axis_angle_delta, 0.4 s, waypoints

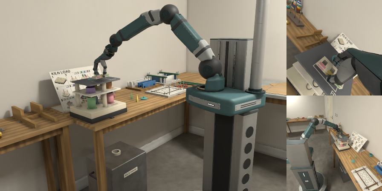R 422 -559 1066, 5 2 -100, 45 -89 1, 34, tips 15 21 124, 21 71 125, 4 69 125. Base. Camera 972 885 1326, -49 -83 -25, -86 51 -3

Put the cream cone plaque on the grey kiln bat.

position: 0.0 -0.1 -1.3; rotation: 0.30 -0.51 -0.81 1.5; gripper: 1.9; thumb: 0.1 1.0 -0.2; index: 0.0 -0.5 -0.1; middle: 0.0 -0.3 -0.1
